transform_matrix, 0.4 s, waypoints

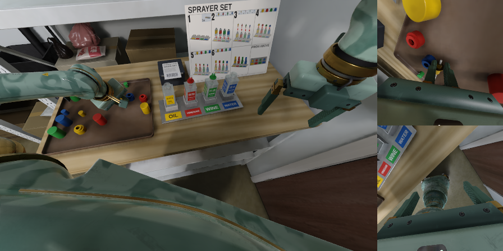R 398 -156 201, -1 0 -100, 0 -100 0, 110. L 418 407 30, 44 12 -89, -82 46 -34, 19. Base. Head 18 60. Camera 154 21 457, 48 15 -87, 31 -95 0
right matrix: 1.000 0.000 -0.010 0.398 0.000 -1.000 -0.003 -0.156 -0.010 0.003 -1.000 0.201; gripper: 0.110
left matrix: -0.368 -0.821 0.436 0.418 -0.881 0.459 0.120 0.407 -0.298 -0.340 -0.892 0.030; gripper: 0.019
base: 0.000 0.000 0.000
head: 0.314 1.046

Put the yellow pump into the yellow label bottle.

left matrix: -0.367 -0.821 0.437 0.419 -0.881 0.458 0.120 0.408 -0.299 -0.341 -0.891 0.028
